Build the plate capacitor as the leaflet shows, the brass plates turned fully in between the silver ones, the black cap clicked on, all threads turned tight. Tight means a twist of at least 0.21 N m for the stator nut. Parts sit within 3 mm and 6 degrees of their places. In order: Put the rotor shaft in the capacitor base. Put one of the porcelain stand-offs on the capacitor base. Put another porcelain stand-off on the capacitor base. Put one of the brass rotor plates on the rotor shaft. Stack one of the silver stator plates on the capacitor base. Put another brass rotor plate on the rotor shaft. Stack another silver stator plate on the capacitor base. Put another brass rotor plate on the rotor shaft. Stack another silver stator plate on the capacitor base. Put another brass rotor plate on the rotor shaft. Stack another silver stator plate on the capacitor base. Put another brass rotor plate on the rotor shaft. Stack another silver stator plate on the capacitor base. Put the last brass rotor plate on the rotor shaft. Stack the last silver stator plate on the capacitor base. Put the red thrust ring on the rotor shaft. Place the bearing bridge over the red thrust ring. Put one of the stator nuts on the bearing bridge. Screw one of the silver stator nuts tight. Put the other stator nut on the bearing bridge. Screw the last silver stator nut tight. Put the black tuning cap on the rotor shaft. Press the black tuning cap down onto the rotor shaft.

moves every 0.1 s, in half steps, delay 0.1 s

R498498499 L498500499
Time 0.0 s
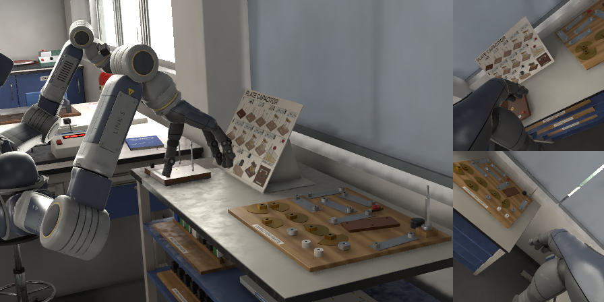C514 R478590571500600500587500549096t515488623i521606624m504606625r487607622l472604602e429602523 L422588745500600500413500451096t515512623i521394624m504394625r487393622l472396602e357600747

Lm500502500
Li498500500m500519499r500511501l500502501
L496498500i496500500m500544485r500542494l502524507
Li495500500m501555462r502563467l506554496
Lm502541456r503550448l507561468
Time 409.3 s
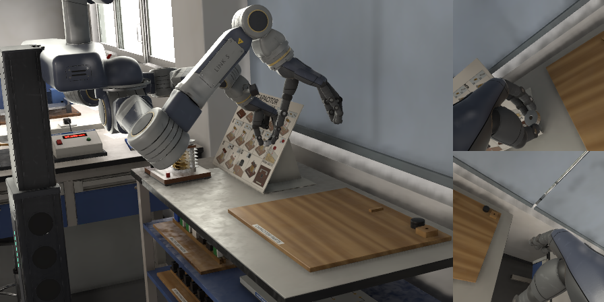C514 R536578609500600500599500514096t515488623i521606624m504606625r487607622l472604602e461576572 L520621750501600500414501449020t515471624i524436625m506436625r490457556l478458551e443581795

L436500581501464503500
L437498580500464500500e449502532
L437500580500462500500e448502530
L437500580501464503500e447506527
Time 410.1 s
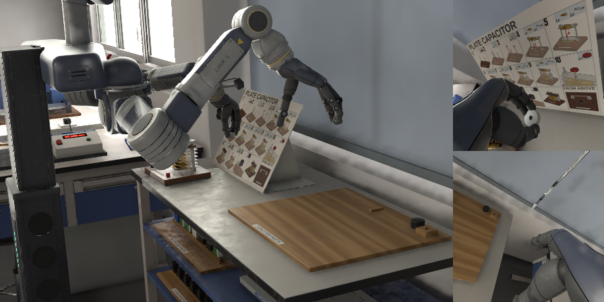C514 R536578609500600500599500514096t515488623i521606624m504606625r487607622l472604602e461576572 L494621785500600500454500411020t515471624i523436625m506436625r490457556l478458551e419583809

L437500580500464500500e441466516
L437500580500464500500e442466512
L437500580499464502500e446478509
L437500580499464502500e447476506
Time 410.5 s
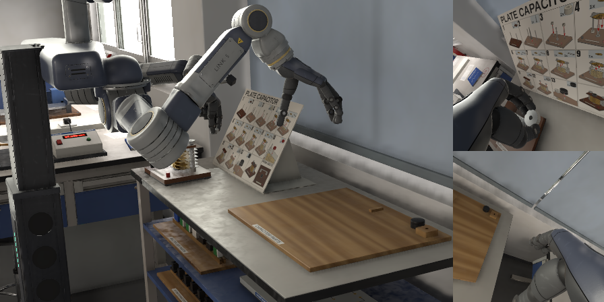C514 R536578609500600500599500514096t515488623i521606624m504606625r487607622l472604602e460576572 L480621803501600500480500402020t515471624i523435625m506436626r490457556l478458551e405577813

L439498580502464501500e451470503
L437498580502464501500e452480501
L436502577500464500500e457494499
L439502576500464500500e461502499
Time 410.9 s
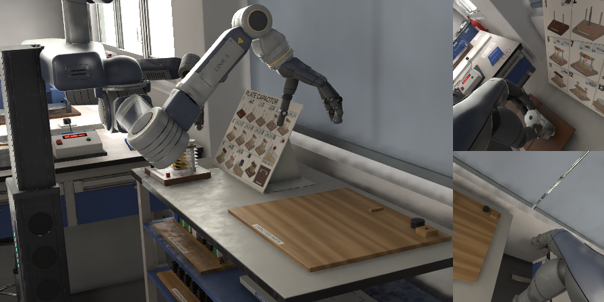C514 R536578610500600500599500514096t515488623i521606624m504606625r487607622l472604602e461576572 L467621821500600500507500400020t515471624i523435625m506436626r490457556l478458551e393572814

L447502567500464500500e477504499
L456504555500464500500e487504499
L461508551502470501500e494506499
L462512547502476501500e487508499
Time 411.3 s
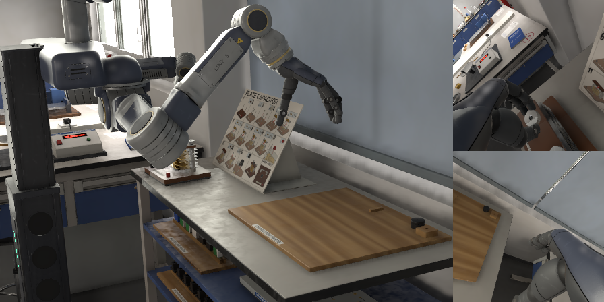C514 R536578610500600500599500514096t515488623i521606624m504606625r487607622l472604602e461576572 L456622836501600499534499406020t515471624i523435625m506436626r490457556l478458551e387572814

L466526538e486512498
L475536528500496500500e484516497
L487524516
L496508505
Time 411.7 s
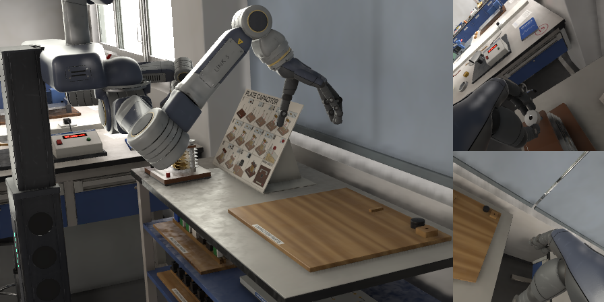C514 R536578610500600500599500514096t515488623i521606624m504606625r487607622l472604602e461576572 L449628844500600500545500410020t515471624i523435625m506436626r490457556l478458551e383575813

hold
hold
hold
hold
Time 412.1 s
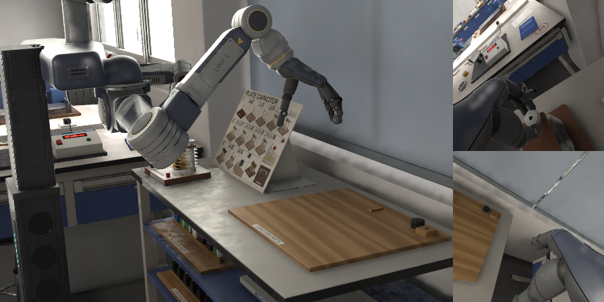C514 R536578610500600500599500514096t515488623i521606624m504606625r487607622l472604602e461576572 L449629845500600500545500410020t515471624i523435625m506436626r490457556l478458551e383576813

hold
L499498497
hold
hold
hold
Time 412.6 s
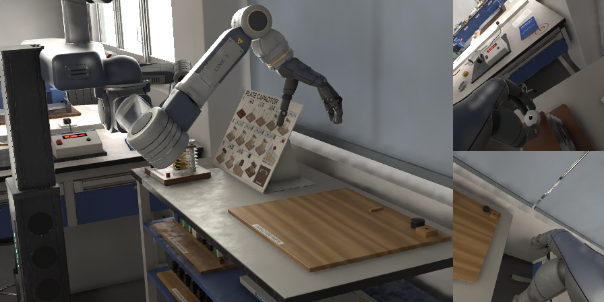C514 R536578610500600500599500514096t515488623i521606624m504606625r487607622l472604602e461576572 L449629845500600500545500410020t515471624i523435625m506436626r490457556l478458551e383575813

L498502499
L499506502
L499510502
L498512499
L498514499
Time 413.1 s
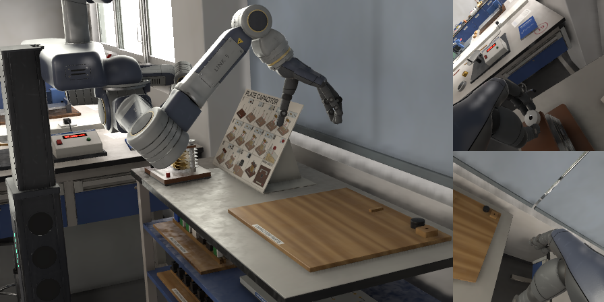C514 R536578610500600500599500514096t515488623i521606624m504606625r487607622l472604602e461576572 L449630845500600500544500410020t515471624i523435625m506436626r490457556l478458551e383576813

L498514499t499488497i500505499
hold
hold
hold
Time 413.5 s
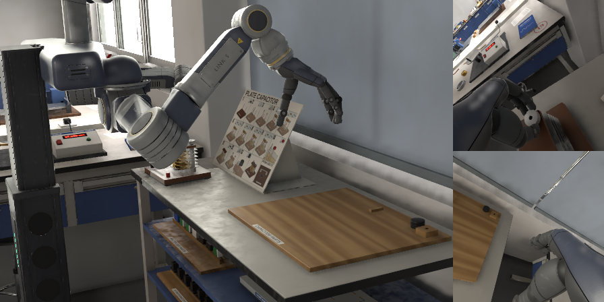C514 R536578610500600500599500514096t515488623i521606624m504606625r487607622l472604602e461576572 L449633845500600500545500410020t514471624i524435625m506435626r490457556l478458551e383578813

Lt501488497
hold
L498500499500506500500
L498500499500524500500
L498500499500548500500t501487496i499506498m500508497e457490493
L498500499500576500500
